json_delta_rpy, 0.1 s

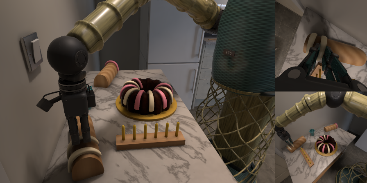R 951 102 113, 1 -1 -100, -17 -99 1, 18. Base. Camera 1012 528 462, -45 -77 -46, -87 49 2

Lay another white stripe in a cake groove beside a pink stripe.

{"arm": {"position": {"x": -0.8, "y": -0.8, "z": 21.0}, "grip": 0.12}}
